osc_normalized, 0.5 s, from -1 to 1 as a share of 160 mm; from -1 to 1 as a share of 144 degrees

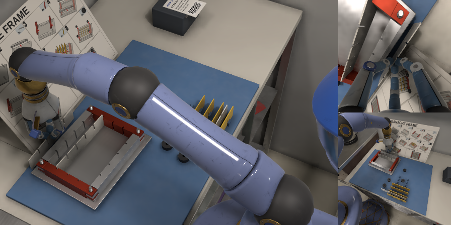R 671 -38 856, 0 0 -100, 100 1 0, 3, tips 0 -11 147, 7 4 147, -7 4 147. Base. Camera 6 505 1912, 31 -55 -78, -88 -48 -2

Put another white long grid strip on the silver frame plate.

[-0.002, -0.001, 0.106, 0.000, 0.000, 0.000, 1.00, 0.000, 0.063, -0.031, -0.077, -0.043, -0.055, 0.064, -0.037, -0.046, 0.000, 0.000, 0.000]
